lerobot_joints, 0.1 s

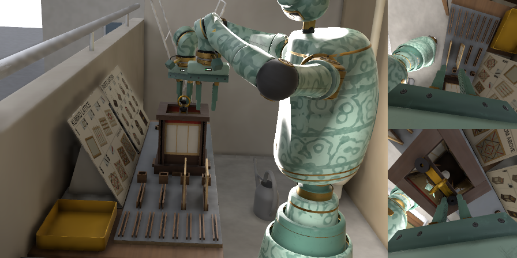R joints 112 24 -97 99 -111 104 -28, 480 -76 1008, 0 0 -100, 93 -37 0, 24. L joints 112 62 -81 122 154 -130 22, 400 271 1080, 1 -1 -100, 100 4 1, 30. Torso joints 286. Base. Camera 397 1537 1415, 3 -95 -31, -100 -4 4
{"right_j1.pos": 112.4, "right_j2.pos": 24.3, "right_j3.pos": -97.3, "right_j4.pos": 98.6, "right_j5.pos": -111.3, "right_j6.pos": 104.2, "right_j7.pos": -27.6, "right_grip.pos": 21, "left_j1.pos": 112.3, "left_j2.pos": 62.2, "left_j3.pos": -80.5, "left_j4.pos": 121.9, "left_j5.pos": 153.6, "left_j6.pos": -130.5, "left_j7.pos": 21.5, "left_grip.pos": 28, "t1.pos": 286.0, "forward.pos": 0.0, "left.pos": 0.0, "turn_left.pos": 0.0}

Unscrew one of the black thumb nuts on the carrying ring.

{"right_j1.pos": 114.4, "right_j2.pos": 24.1, "right_j3.pos": -99.7, "right_j4.pos": 99.0, "right_j5.pos": -109.0, "right_j6.pos": 101.4, "right_j7.pos": -54.4, "right_grip.pos": 18, "left_j1.pos": 112.3, "left_j2.pos": 62.2, "left_j3.pos": -80.5, "left_j4.pos": 121.9, "left_j5.pos": 153.6, "left_j6.pos": -130.4, "left_j7.pos": 21.5, "left_grip.pos": 28, "t1.pos": 286.1, "forward.pos": 0.0, "left.pos": 0.0, "turn_left.pos": 0.0}
